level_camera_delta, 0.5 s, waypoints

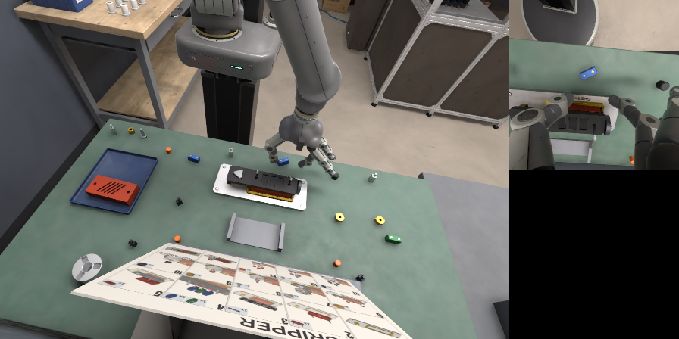R 160 572 464, 0 100 1, 99 0 -14, 62, tips 0 -49 176, 30 125 157, 0 36 178, -30 125 157. Base. Camera 641, 7 80 59, 100 -9 0

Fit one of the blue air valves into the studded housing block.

R493517540499446500478t500512499i500499500m500495499r500499500
